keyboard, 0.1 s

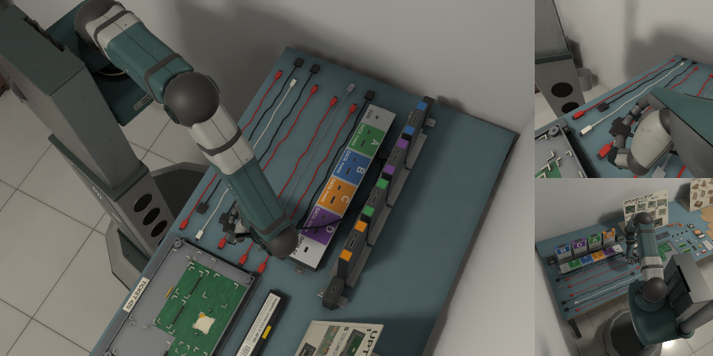R -190 1359 543, -58 81 -10, 2 13 99, 9, tips 17 30 107, 18 63 108, 7 45 63. Base. Camera 1431, -7 89 45, 100 7 0

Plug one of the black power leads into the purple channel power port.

> a5 r7 s4 k3 e3 x9
